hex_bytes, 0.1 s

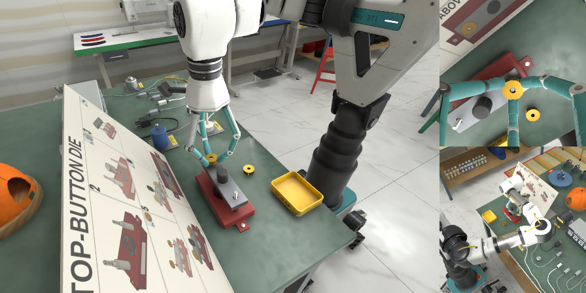R -28 359 378, 0 100 0, 62 0 79, 24, tips 0 -18 198, 16 9 199, -15 10 199. Base. Camera 444, -1 65 76, 100 2 0

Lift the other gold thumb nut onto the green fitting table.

8008008007FD80160BF32800800800800800800800800800800800800
